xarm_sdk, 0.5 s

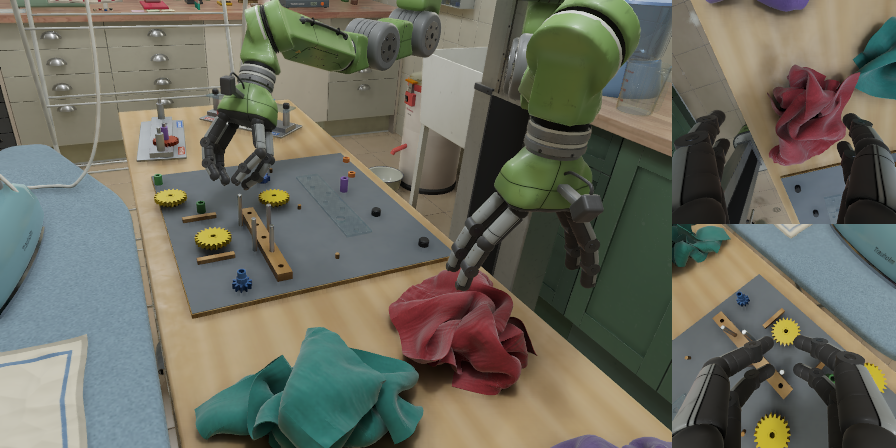R 624 145 107, 40 42 -82, 73 -69 1, 22, tips 18 -19 147, 18 19 147, -18 19 147, -18 -19 147. L 377 536 122, 0 0 -100, 95 -32 0, 126, tips 18 74 147, 18 -74 147, -18 -74 147, -18 74 147. Base. Camera 787 893 454, -37 -79 -49, -91 40 4
right.set_servo_cartesian([623.6, 144.7, 107.1, 179.5, -35.4, 46.9])
right.set_gripper_position(145)
right.move_thumb(18.1, -18.6, 146.7)
right.move_index(18.4, 19.0, 146.6)
right.move_middle(-18.4, 18.6, 146.7)
right.move_ring(-18.4, -19.3, 146.5)
left.set_servo_cartesian([377.1, 536.3, 122.3, -180.0, -0.1, 71.5])
left.set_gripper_position(850)
left.move_thumb(18.4, 74.0, 146.6)
left.move_index(18.4, -74.1, 146.5)
left.move_middle(-18.4, -74.1, 146.5)
left.move_ring(-18.4, 74.1, 146.5)
base.move(0.0, 0.0, 0.0)

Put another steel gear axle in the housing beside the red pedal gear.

right.set_servo_cartesian([620.6, 144.7, 99.1, 179.5, -35.4, 46.8])
right.set_gripper_position(146)
right.move_index(18.4, 18.2, 146.9)
right.move_middle(-18.4, 19.1, 146.6)
right.move_ring(-18.4, -19.0, 146.4)
left.set_servo_cartesian([377.1, 536.3, 122.2, -180.0, 0.0, 71.5])
base.move(0.1, 0.0, 0.0)
